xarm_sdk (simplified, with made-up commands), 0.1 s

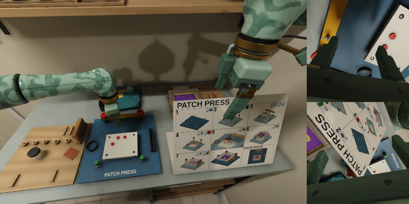R 397 -186 325, 0 0 -100, -99 17 0, 110. L 488 173 107, 1 0 -100, -94 -34 -1, 65. Base. Camera 150 2 550, 71 1 -71, 2 -100 0
right.set_servo_cartesian([396.6, -185.9, 324.5, -179.9, -0.1, -99.7])
right.set_gripper_position(850)
left.set_servo_cartesian([487.7, 173.5, 106.7, -179.3, -0.2, -70.4])
left.set_gripper_position(506)
base.move(0.0, 0.0, 0.0)

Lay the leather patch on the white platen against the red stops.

right.set_servo_cartesian([396.4, -185.9, 324.7, -179.8, -0.1, -99.7])
left.set_servo_cartesian([460.6, 211.5, 106.5, -179.7, -0.4, -60.9])
